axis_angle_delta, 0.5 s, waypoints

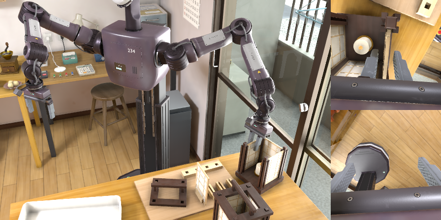R 451 -255 1077, 0 0 -100, 0 -100 0, 110. L 128 621 950, 16 -9 -98, -49 -87 0, 26. Base. Camera 1355 784 1879, -76 -37 -53, -43 90 -1

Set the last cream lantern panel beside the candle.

right position: 0.0 0.0 0.0; rotation: 0.74 -0.67 -0.02 0.1
left position: 0.8 -0.5 7.2; rotation: 0.03 0.09 1.00 6.2
base: 0.0 0.0 0.0
